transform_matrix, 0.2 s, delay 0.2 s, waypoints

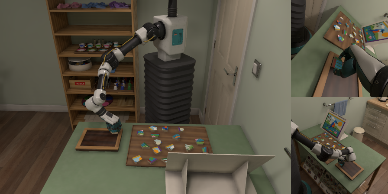R 250 -567 42, 1 3 -100, 59 80 3, 26, tips 14 19 125, 15 75 125, 6 44 67, -10 41 59, -22 40 54. Base. Camera 1360 -899 898, -79 39 -48, 45 89 -1
matrix: -0.804 0.594 0.014 0.250 0.594 0.804 0.032 -0.567 0.007 0.034 -0.999 0.042; gripper: 0.026; thumb: 0.014 0.019 0.125; index: 0.015 0.075 0.125; middle: 0.006 0.044 0.067; ring: -0.010 0.041 0.059; little: -0.022 0.040 0.054
base: 0.000 0.000 0.000

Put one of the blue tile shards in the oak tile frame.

matrix: -0.806 0.591 0.014 0.250 0.591 0.806 0.028 -0.567 0.005 0.031 -1.000 0.038; gripper: 0.011; thumb: 0.014 0.025 0.123; index: 0.015 0.069 0.124; ring: -0.010 0.041 0.060; little: -0.021 0.040 0.055
base: 0.000 0.000 0.001
